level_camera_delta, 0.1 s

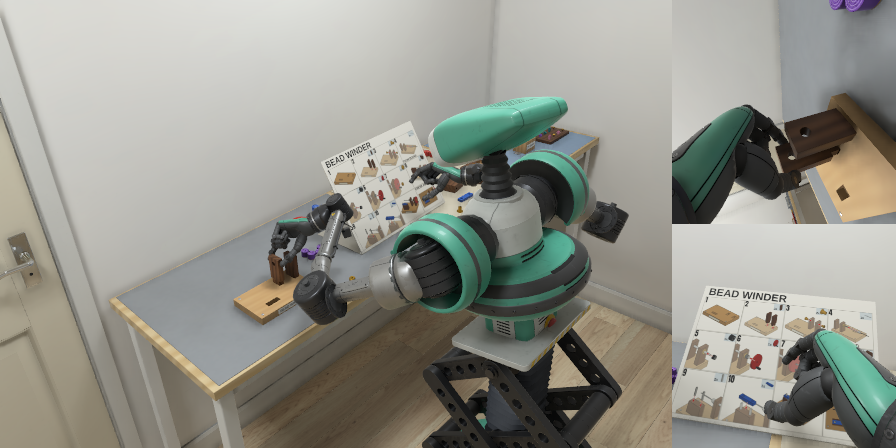R 202 826 1637, -76 65 -2, -47 -53 70, 36, tips 15 12 125, 15 82 126, 6 44 74, -10 40 66, -22 39 60. L -217 875 1360, -57 57 -60, 71 -3 -71, 22, tips 15 -20 124, 15 -70 126, 6 -45 63, -10 -42 56, -22 -42 51. Base. Camera 1773, -3 50 87, 100 6 0

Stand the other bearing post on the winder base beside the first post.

R500500500500500500501t500500500i500500500m500500500r500500500l500500500 L501500500500500500484t501487498i501513497m500500500r500500500l500500500 B500500500
